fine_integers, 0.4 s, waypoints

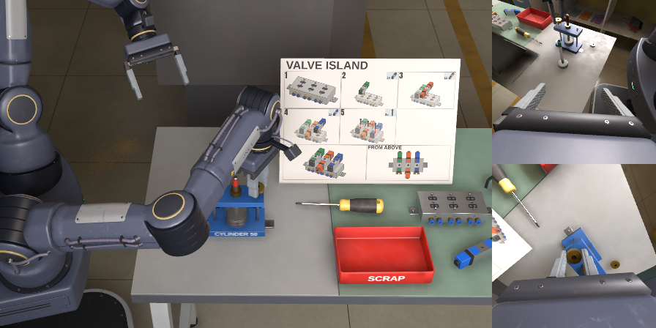R 558 -128 923, 0 -1 -100, -73 -69 1, 29. L 410 210 979, 16 -74 -65, -98 -16 -6, 110. Base. Camera 245 -1216 2037, 19 71 -68, 97 -26 0
55753,-12786,92308,28793,-12375,51,2876,40995,21024,97879,18682,-16299,9108,11000,0,0,0

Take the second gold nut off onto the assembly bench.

55745,-12683,92331,31283,-2294,-27,0,40997,21034,97842,18684,-16300,9113,11000,-6,1,0
